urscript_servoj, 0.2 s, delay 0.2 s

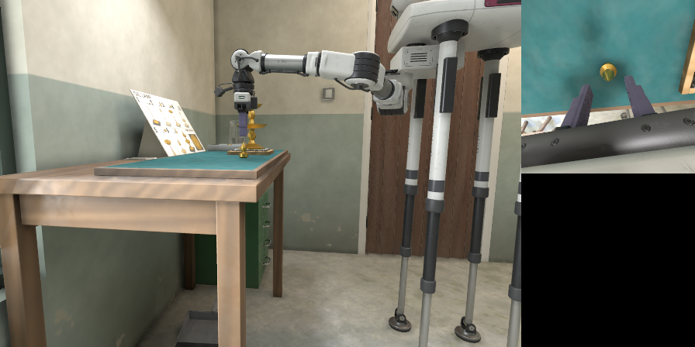R joints -71 99 85 78 83 96 -18, 749 314 902, 1 0 -100, 18 -98 0, 46. Torso joints 545. Base. Camera 478 1279 894, 21 -97 -12, -98 -22 0
servoj([-1.2406, 1.7200, 1.4903, 1.3545, 1.4421, 1.6732, -0.3093])
rq_move(148)
set_torso([0.545])
set_base([0.000, 0.000, 0.0000])

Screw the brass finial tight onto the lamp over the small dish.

servoj([-1.2455, 1.6923, 1.5127, 1.3711, 1.4636, 1.6439, -0.3156])
